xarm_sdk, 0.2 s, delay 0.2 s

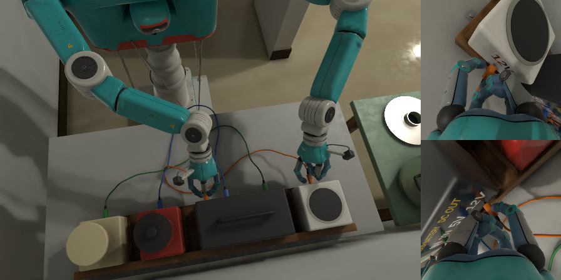R 633 86 67, 63 -1 -77, -77 3 -64, 0, tips 0 16 97, 11 0 124, 0 -16 72, -10 0 123. L 640 399 67, 66 2 -75, 75 2 66, 0, tips 0 -16 97, 21 0 123, 0 16 72, -21 0 123. Base. Camera 744 79 840, -33 6 -94, 16 99 1
right.set_servo_cartesian([633.0, 85.9, 67.5, -140.6, 0.5, -91.7])
right.set_gripper_position(0)
right.move_thumb(0.0, 16.3, 96.7)
right.move_index(10.6, 0.0, 123.6)
right.move_middle(0.0, -16.0, 72.4)
right.move_ring(-10.0, 0.0, 123.0)
left.set_servo_cartesian([639.5, 399.3, 67.1, 138.6, -0.1, 91.6])
left.set_gripper_position(0)
left.move_thumb(0.0, -16.1, 97.1)
left.move_index(20.7, 0.0, 123.2)
left.move_middle(0.0, 16.3, 72.3)
left.move_ring(-20.7, 0.0, 123.1)
base.move(0.0, 0.0, 0.0)

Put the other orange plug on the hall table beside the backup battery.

right.set_servo_cartesian([634.2, 85.4, 67.2, -140.5, 0.5, -91.8])
right.move_thumb(0.0, 23.3, 85.1)
right.move_index(18.7, 0.0, 123.6)
right.move_middle(0.0, -17.1, 79.2)
right.move_ring(-18.0, 0.0, 123.0)
left.set_servo_cartesian([639.4, 399.5, 66.9, 138.7, -0.1, 91.6])
left.set_gripper_position(3)
left.move_thumb(0.0, -23.1, 85.2)
left.move_index(20.3, 0.0, 123.3)
left.move_middle(0.0, 17.0, 78.4)
left.move_ring(-19.8, 0.0, 123.5)
